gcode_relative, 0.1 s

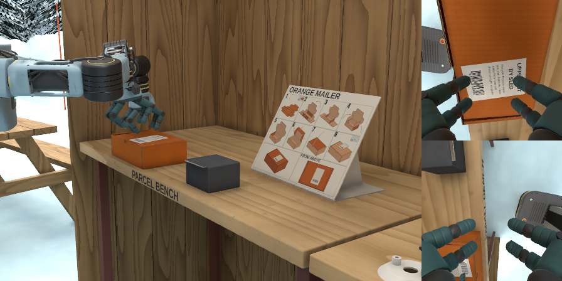R 446 -92 1022, 16 -7 -98, -97 -20 -14, 40, tips 19 -28 112, 19 28 113, -19 28 113, -19 -28 113. L 535 132 966, 10 2 -100, 98 19 10, 57, tips 19 36 119, 19 -36 119, -19 -37 119, -19 37 119. Base. Camera 126 -1557 1289, 35 91 -20, 93 -36 0

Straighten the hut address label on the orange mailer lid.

T1 G91 G1 X0.0 Y0.0 Z0.0 A0.0 B0.0 C0.0 S40.4
T2 G91 G1 X0.0 Y0.0 Z0.0 A0.0 B0.0 C0.0 S56.7
